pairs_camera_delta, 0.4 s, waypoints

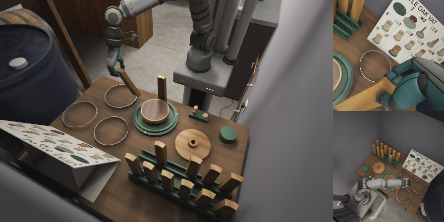R -197 -168 776, 20 43 88, -54 80 -27, 12, tips 13 26 104, 21 51 105, 6 52 105. Base. Camera 1557, 2 -63 -78

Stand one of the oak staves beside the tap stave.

position x=+88 y=-38 z=+31 rotation rx=-10.2 ry=-19.7 rz=-16.8 grip=-12 thumb thumb_x=+3 thumb_y=+27 thumb_z=-12 index index_x=-3 index_y=-13 index_z=-5 middle middle_x=-2 middle_y=-13 middle_z=-6 | base forward=+0 left=+0 turn_left=+0.0
